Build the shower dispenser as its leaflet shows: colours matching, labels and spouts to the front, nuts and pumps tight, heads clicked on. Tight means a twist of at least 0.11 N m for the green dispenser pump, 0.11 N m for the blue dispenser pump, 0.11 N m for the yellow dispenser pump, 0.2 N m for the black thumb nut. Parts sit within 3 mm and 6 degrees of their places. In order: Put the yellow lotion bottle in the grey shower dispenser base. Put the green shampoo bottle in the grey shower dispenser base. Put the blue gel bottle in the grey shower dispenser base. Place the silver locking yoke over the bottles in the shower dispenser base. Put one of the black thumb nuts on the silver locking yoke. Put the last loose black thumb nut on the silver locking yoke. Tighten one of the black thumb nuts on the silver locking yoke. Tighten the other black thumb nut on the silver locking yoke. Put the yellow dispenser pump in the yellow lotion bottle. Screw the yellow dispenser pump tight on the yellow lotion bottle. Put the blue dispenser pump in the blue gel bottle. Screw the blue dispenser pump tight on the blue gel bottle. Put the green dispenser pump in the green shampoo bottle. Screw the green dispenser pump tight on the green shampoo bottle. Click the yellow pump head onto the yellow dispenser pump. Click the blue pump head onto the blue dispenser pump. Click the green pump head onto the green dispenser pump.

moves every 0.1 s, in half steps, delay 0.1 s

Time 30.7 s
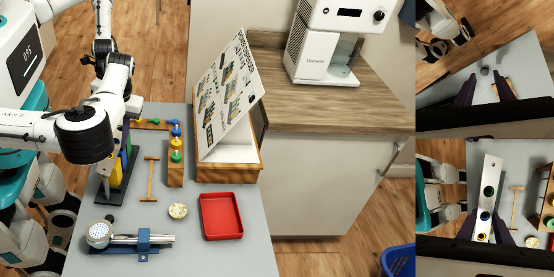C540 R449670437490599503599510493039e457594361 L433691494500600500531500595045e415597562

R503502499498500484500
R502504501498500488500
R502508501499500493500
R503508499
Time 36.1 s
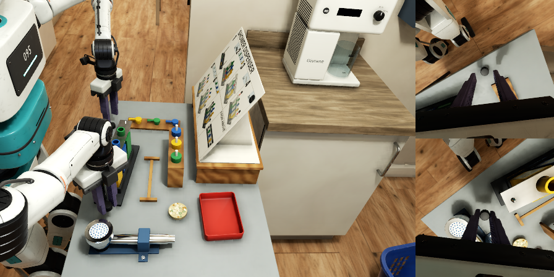C540 R452683391501600501548499587025e435599319 L433692494500600500531500595045e415597562

R497446507497394501500e502472505
R497450512500396500500e503476508
R497450523500396500500e511476515
R494452534500396500500
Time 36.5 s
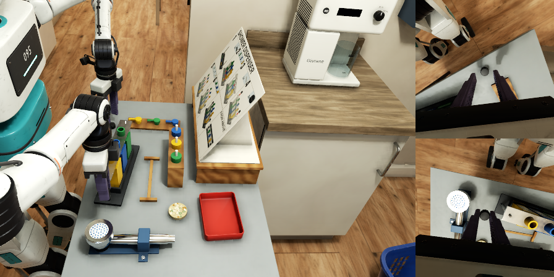C540 R451671394501600501470500595025e436593321 L433691494500600500531500595045e415597562

R488462554497402501500
R485476567500414500500
R488502554500440500500
R494522530502468501500
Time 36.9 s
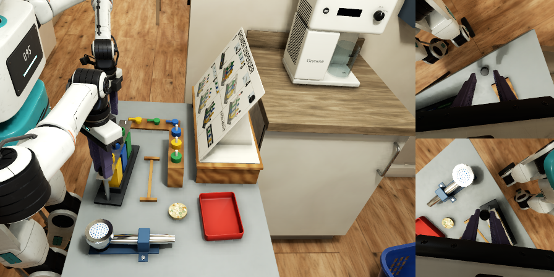C540 R448664406500600500416500554025e444591332 L433691494500600500531500595045e415597562

R497518512502488501500e508502512
R499506502
hold
R500500500500500500500
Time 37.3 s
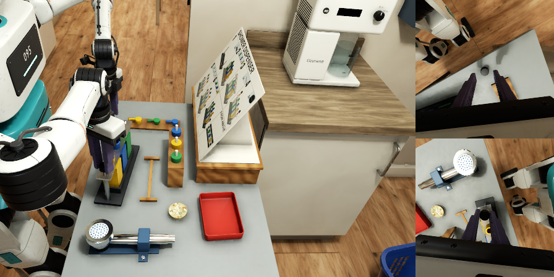C540 R448667408500600500411500546025e445591333 L433691494500600500531500595045e415597562

L499504502
L495524507
L491544511498500499500e486536512
L494546508e493536506
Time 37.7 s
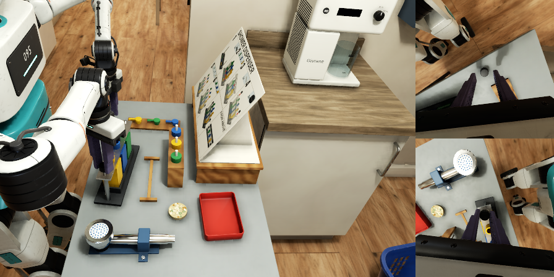C540 R448667408500600500411500546025e445591333 L432695495500600500531500595045e413601563

R500500500 L498538504500500500469e504522500
L500522500e505514498
Le499506502
hold
